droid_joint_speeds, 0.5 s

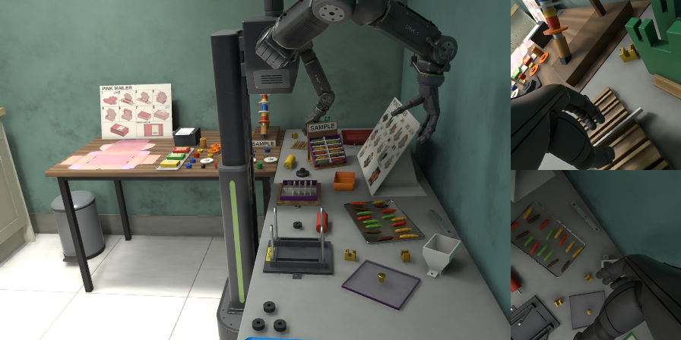R joints -42 129 21 99 119 -68 12, 420 -358 377, -70 -12 -71, 70 12 -71, 81, tips 13 -10 103, 18 89 104, 3 90 105, -11 90 102, -24 88 86. L joints 52 81 -118 82 -94 54 -7, 170 567 64, 10 -3 -99, 97 -24 11, 29, tips 12 -18 104, 20 -59 105, 5 -60 105, -8 -34 56, -18 -33 50. Torso joints 833. Base. Camera 178 -1492 716, -13 92 -37, 99 12 -6

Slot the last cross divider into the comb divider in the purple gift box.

[0.01, 0.00, 0.00, 0.01, 0.00, 0.00, 0.00, 0.00, 0.000, 0.000, 0.000, 0.000, 0.000, 0.000, 0.000, 0.000, 0.000, 0.000, 0.000, 0.000, 0.000, 0.000, 0.000, 0.03, -0.14, -0.05, -0.17, 0.06, 0.27, -0.03, 0.83, 0.002, -0.010, -0.002, -0.001, 0.005, 0.000, 0.000, 0.011, -0.001, 0.000, 0.000, 0.000, 0.000, 0.000, 0.000, 0.000, 0.000, 0.000, 0.000]
